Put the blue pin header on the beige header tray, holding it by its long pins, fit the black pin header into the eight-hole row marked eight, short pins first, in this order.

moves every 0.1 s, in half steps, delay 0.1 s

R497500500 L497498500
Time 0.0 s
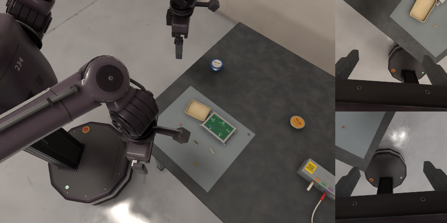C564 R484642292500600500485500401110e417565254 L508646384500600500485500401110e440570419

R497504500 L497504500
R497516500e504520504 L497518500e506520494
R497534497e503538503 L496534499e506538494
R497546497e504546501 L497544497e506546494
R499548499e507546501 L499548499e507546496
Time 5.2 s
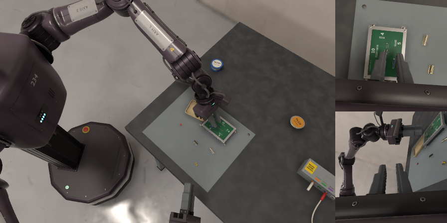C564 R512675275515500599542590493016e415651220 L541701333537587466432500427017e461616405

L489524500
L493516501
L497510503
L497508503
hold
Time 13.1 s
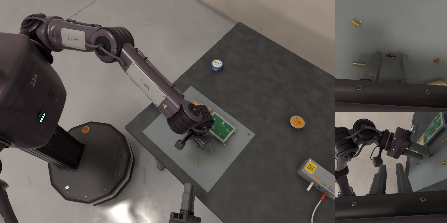C564 R512675275515500599542590493016e415651220 L520708318500600500437500578032e458620363

L496520504
L496520504500502500500
L496516504
L497512503e501524490
L497510503e500526489
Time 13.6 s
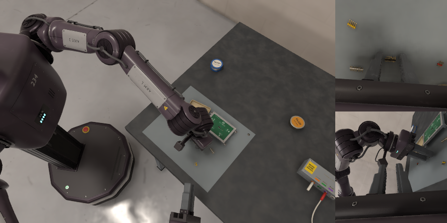C564 R512675275515500599542590493016e415651220 L520712318500600500438500579028e458623363

Le500518492
hold
hold
L496498504500500500497
hold
hold
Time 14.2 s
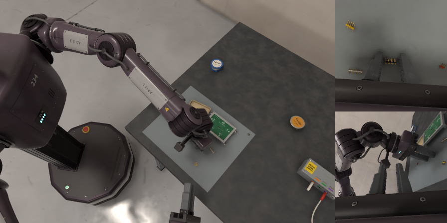C564 R512675275515500599542590493016e415651220 L520714318500600500438500579028e459625362

hold
L496500504500500500497
hold
L494498503500500500497
hold
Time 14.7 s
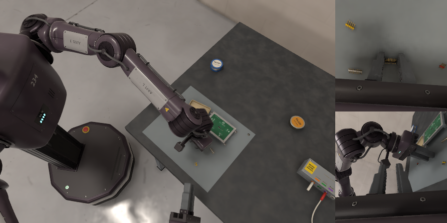C564 R512675275515500599542590493016e415651220 L520714318500600500438500579020e458625362

L496500504499500499497
hold
hold
hold
R501500510 L496488504
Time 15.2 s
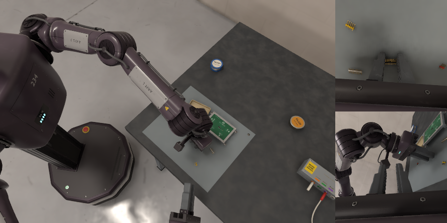C564 R512675275515500599542590493016e415651220 L520714318500600500438500579020e459625363

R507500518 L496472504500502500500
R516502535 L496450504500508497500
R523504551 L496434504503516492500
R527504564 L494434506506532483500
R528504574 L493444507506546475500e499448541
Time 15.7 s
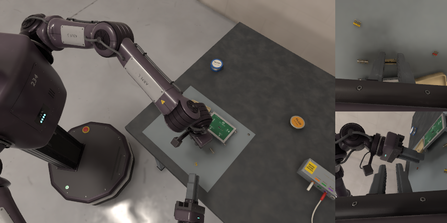C564 R516677284515500599542590494016e419652223 L520702318505600501446502584020e458617365

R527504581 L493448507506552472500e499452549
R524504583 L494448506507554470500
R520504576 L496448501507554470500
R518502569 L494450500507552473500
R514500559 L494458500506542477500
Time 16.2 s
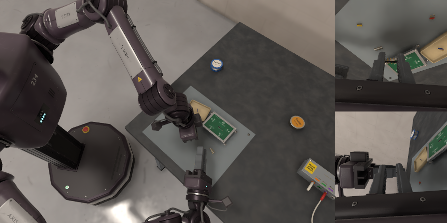C564 R524678305515500599542590494016e428655232 L519687319533594498496503600020e455601379

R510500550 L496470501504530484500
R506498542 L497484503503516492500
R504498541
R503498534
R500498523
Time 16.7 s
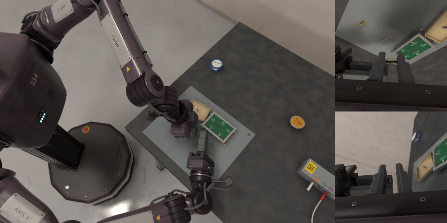C564 R526678318515500599542590494016e433656239 L518682318542591494515500599020e452595384

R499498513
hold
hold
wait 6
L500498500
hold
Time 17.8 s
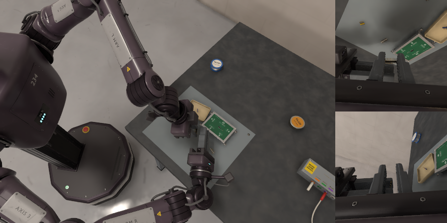C564 R527678320515500599542590493016e433656240 L518682318542591494515500599020e452595384

hold
hold
R492500503499496501500
R489500503496494501500
R487500504493494501500
R484500504493492501500
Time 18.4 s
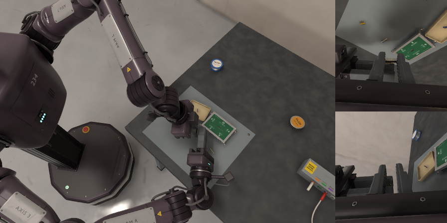C564 R526679320513502599542591493016e434655240 L519682318542591494515500599020e452595384

R484500504493492501500
R487502504493492501500
R492500503
hold
hold
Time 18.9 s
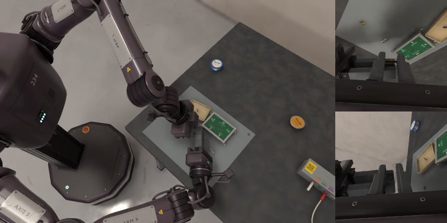C564 R523679320507507600541591491016e435652240 L519682318542591494515500599020e452595384

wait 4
R497500503
R496500504500500500484
hold
hold
hold
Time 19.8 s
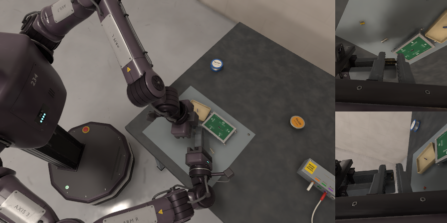C564 R523679321507507600541591491016e435652240 L519682318542591494515500599020e452595384

hold
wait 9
L499500501500500500510
hold
hold
L497498503
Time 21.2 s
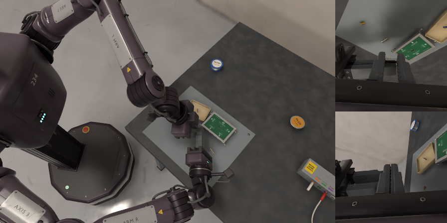C564 R523679321507507600541591491000e435652240 L519682318542591494515500599026e452595384

hold
hold
L494492503
L490482504
R497498500501500510500 L486474503490490504500
R496500501506500525500 L486474503476472513500
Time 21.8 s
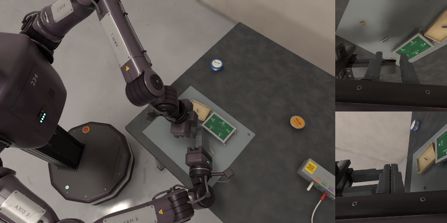C564 R523679321507507600541591491000e435652240 L518680319542591494515499599030e452594385

R499502504508502545500 L489482503465454521486
R500504503511502565500 L494490503458446525500e520526542
R499506501513500575500 L497496500455442528500e520532548
R497506503514502579500 L499496499455442528500
R494504503514502579500e514522537 L499496499453442527500
